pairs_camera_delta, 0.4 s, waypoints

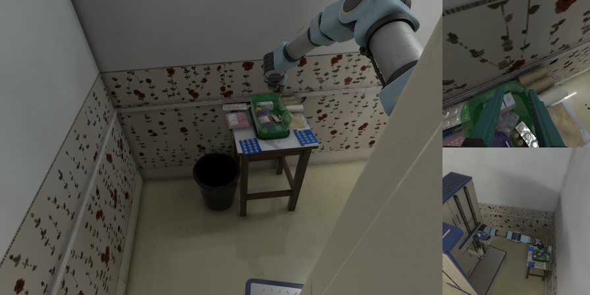R 231 -248 1090, 23 11 97, 92 31 -25, 38. Camera 1185, -4 -72 -69

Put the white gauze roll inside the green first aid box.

position x=+46 y=+7 z=-7 rotation rx=+1.5 ry=+14.7 rz=+20.2
